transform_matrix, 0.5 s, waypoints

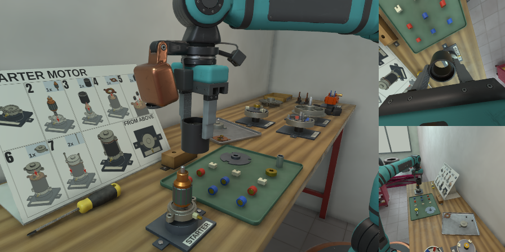R 548 362 187, 0 0 -100, -87 50 -1, 55. Camera 387 825 339, 34 -90 -29, -93 -36 3
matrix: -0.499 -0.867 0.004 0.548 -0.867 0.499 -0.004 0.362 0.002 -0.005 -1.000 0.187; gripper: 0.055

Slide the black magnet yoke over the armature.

matrix: -0.499 -0.867 0.002 0.549 -0.867 0.499 0.002 0.424 -0.003 -0.001 -1.000 0.183; gripper: 0.049
